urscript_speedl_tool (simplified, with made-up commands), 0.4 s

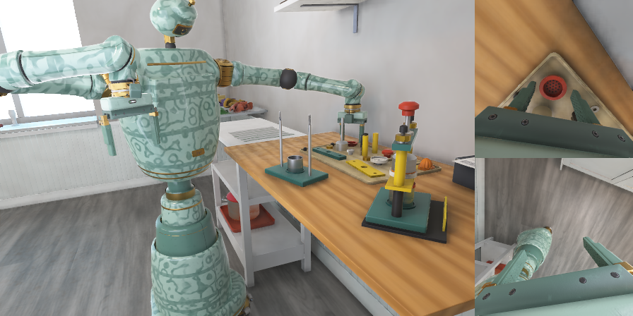R -266 161 731, 1 100 0, -68 0 -73, 110. L 474 327 1287, 0 100 -1, 76 0 -64, 69. Base. Camera 1241, -2 28 96, 100 7 0

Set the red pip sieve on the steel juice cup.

right: speedl(in_tool([0.000, 0.000, 0.000, 0.00, 0.00, 0.00]), a=5)
right: rq_move(0)
left: speedl(in_tool([0.002, -0.001, 0.020, 0.00, 0.00, 0.00]), a=5)
left: rq_move(95)
set_base([0.000, 0.000, 0.000])
